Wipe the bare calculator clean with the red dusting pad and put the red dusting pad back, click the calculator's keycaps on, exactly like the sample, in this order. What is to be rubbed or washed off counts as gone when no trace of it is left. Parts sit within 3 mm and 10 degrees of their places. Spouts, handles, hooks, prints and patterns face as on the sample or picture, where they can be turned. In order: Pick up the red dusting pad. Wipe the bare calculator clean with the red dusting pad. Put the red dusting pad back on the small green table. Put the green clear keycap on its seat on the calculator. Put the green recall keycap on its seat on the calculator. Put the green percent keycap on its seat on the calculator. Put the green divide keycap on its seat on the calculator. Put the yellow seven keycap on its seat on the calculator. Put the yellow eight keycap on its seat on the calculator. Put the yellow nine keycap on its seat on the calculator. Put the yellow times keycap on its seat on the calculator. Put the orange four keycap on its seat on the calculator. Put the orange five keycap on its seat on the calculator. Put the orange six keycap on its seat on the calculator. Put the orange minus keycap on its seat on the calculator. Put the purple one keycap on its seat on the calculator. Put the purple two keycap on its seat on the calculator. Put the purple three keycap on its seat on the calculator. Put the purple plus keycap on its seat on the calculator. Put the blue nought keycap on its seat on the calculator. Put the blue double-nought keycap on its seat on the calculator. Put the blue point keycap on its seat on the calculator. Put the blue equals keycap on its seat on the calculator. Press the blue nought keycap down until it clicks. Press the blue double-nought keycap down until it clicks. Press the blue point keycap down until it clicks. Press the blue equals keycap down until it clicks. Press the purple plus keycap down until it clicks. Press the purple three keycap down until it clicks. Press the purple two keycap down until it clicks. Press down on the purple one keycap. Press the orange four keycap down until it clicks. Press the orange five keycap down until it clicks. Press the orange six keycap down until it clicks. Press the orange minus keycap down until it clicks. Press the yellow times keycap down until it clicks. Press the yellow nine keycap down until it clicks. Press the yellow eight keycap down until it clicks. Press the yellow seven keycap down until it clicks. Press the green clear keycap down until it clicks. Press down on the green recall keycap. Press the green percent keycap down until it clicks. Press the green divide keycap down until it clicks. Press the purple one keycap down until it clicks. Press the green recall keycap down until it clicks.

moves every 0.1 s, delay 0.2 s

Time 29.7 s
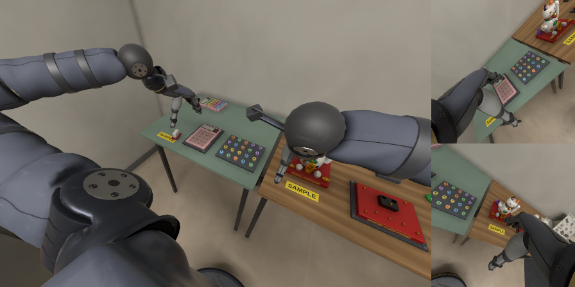C543 R549582317500600500567500574096t515488623i521606624m504606625r487607622l472604602e601530255 L475576365500600500433500426096t515512623i521394624m504394625r487393622l472396602e390530305

hold
B505500500
B516500500
B531500500
B544500500
B552500500
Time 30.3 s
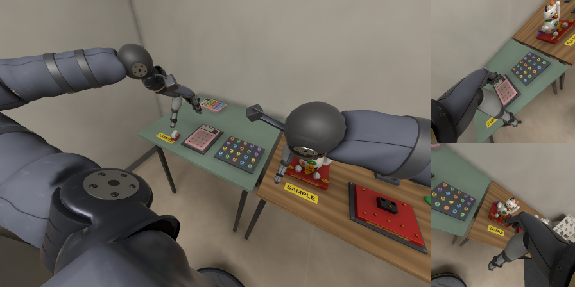C543 R550582318501600501567499574096t515488623i521606624m504606625r487607622l472604602e602530256 L475575365501600501433501426096t515512623i521394624m504394625r487393622l472396602e391530307

B555500500
B553500499
B545500499
B533500500
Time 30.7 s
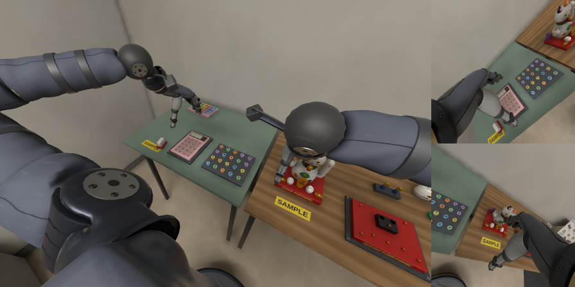C543 R549583317500600500567500574096t515488623i521606624m504606625r487607622l472604602e600530254 L475576365500600500433500426096t515512623i521394624m504394625r487393622l472396602e389530305

B518500500
hold
hold
hold
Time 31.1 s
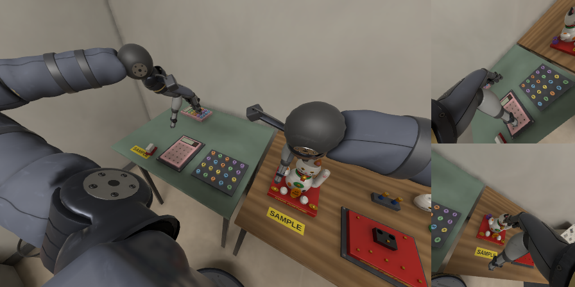C544 R549583317500600500567501574096t515488623i521606624m504606625r487607622l472604602e600530254 L475576365500600500433500426096t515512623i521394624m504394625r487393622l472396602e389530304

hold
hold
hold
hold
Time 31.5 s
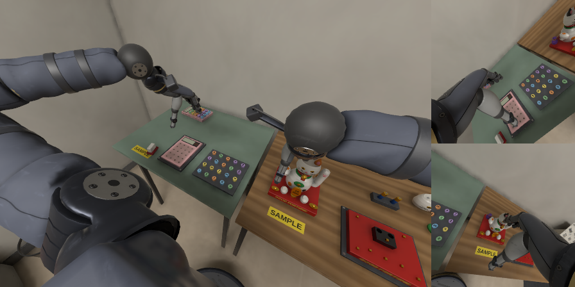C543 R549582317500600500567500574096t515488623i521606624m504606625r487607622l472604602e601530255 L475576365500600500433500426096t515512623i521394624m504394625r487393622l472396602e390530305

hold
hold
Li501500500r500508501l500501501
Li502500500m501500500r500538496l502520507
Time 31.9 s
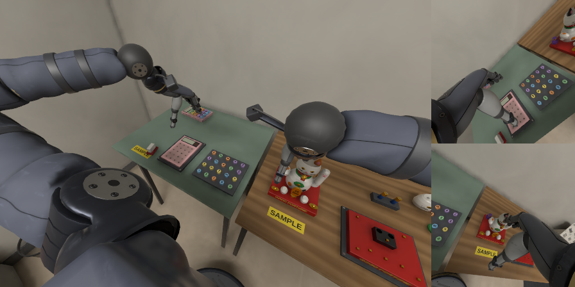C543 R549582317500600500567500574096t515488623i521606624m504606625r487607622l472604602e601530255 L475576365500600500433500426096t515512623i521394624m504394625r487393622l472396602e390530305

Lm502500500r502563471l505552499
Li502500500r502555450l507563472
Lr502529451l505544452
Lr501506471l502515459
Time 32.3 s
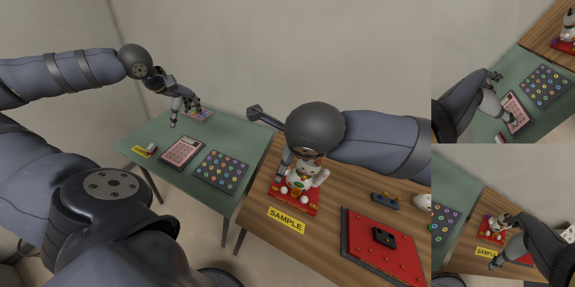C543 R549582317500600500567500574096t515488623i521606624m504606625r487607622l472604602e601530255 L475576365500600500433500426096t515512623i523395624m506394625r489454596l476446602e390530305

Ll500500480
Lr501499497
L498501507500497500500t500492501i500511501m500508500r500500498l501500498
L493502519500493500500t500488501i500515501m500512500
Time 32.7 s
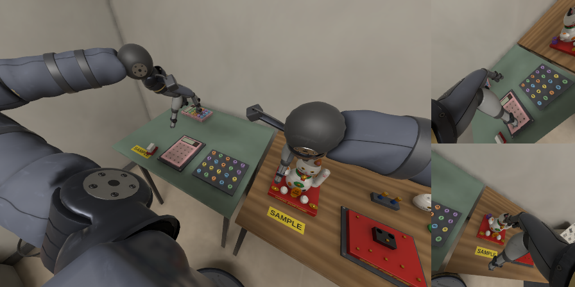C543 R549582317500600500567500574096t515488623i521606624m504606625r487607622l472604602e601530255 L475576365500600500433500426096t515512623i524395624m506394625r490460567l478461561e390530305

L489505533500487500500t500488501i500514500m500512500
L485511545500483500500t500488500i500511500m500512500
L483516551500481500500t500487500i500512500m500512500
L482520552500479500500t500487500i500513500m500512500
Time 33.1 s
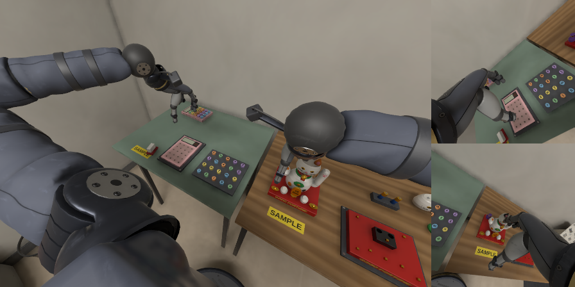C543 R549582317500600500567500574096t515488623i521606624m504606625r487607622l472604602e601530255 L470579378500600500447500415074t515499624i524411625m506407625r490460566l479461560e392531311

L482523551501479500500t500488500i500510500m500512500
L483525550501480500500t500496500i500505500m500505500
L483527549501480501500t500497500m500505500
L483529549501479501500t500497500m500503500
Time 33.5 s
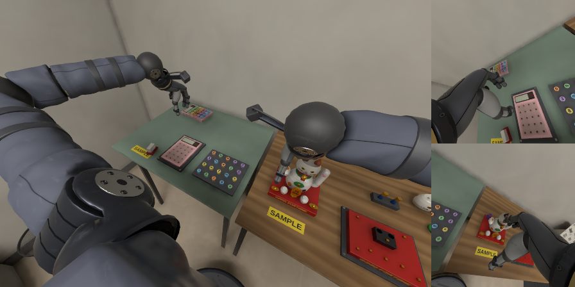C543 R549582317500600500567500574096t515488623i521606624m504606625r487607622l472604602e601530255 L463588401501600499476500403047t515485624i524424625m506421625r490460566l479461560e397539322

L484530548501479500500t500501500i500501500m500501500
L485531547501479500500t500493499i500504499m500504499r500499499l500500499
L485532547501479501500t500498500i499500500m501501500r500499500l500499500
L485533546501480501500t500493499i500503499m500504499r500500499l500500499
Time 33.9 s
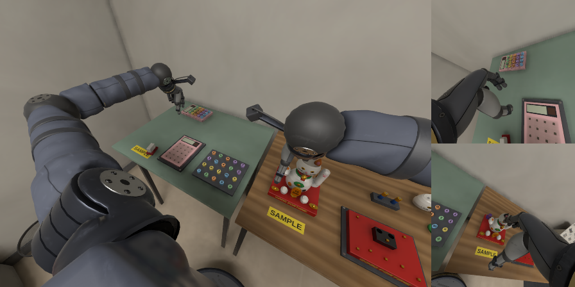C543 R549582317500600500567500574096t515488623i521606624m504606625r487607622l472604602e601530255 L455601422501600500507500400044t515484624i524426625m506424625r490460566l479461560e406557334

L485533545501480500500t500501500i500498500m500499500r500500501l500500501
L486533544501480500500
L488531539501481501500
L491526531501484501500
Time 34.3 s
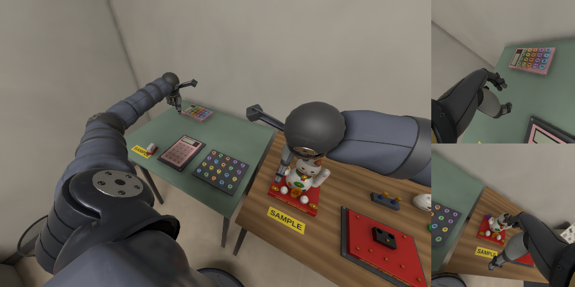C543 R549582317500600500567500574096t515488623i521606624m504606625r487607622l472604602e601530255 L448616442501600500537499407040t515480624i524426625m506425625r490460566l478461560e425574344

L493521524501487501500
L495514516501493501500
L498509509501497501500
L499504504
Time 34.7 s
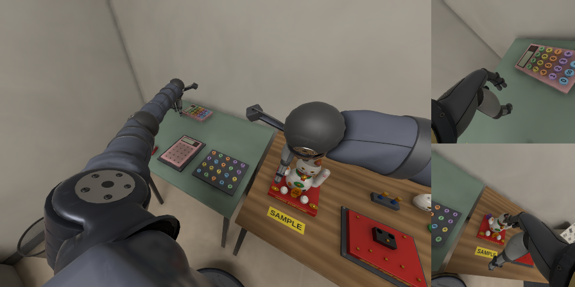C543 R549582317500600500567500574096t515488623i521606624m504606625r487607622l472604602e601530255 L444626453501600499553499415041t515481624i524425625m506424625r490460566l478461560e446574352

hold
L500499501
hold
hold
